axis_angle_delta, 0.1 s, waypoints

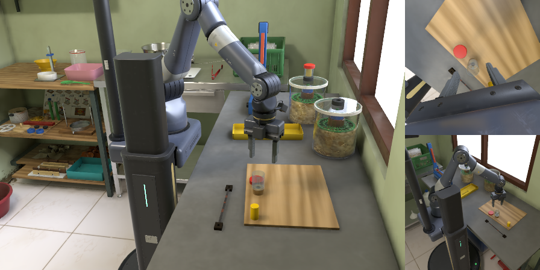R -194 -394 132, 1 0 -100, -32 -95 -1, 64. Base. Camera -1236 -492 681, 88 24 -41, 25 -97 -5

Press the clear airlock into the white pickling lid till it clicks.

position: -1.7 1.2 -1.5; rotation: -0.58 -0.67 -0.47 0.4
base: 0.0 0.0 0.1
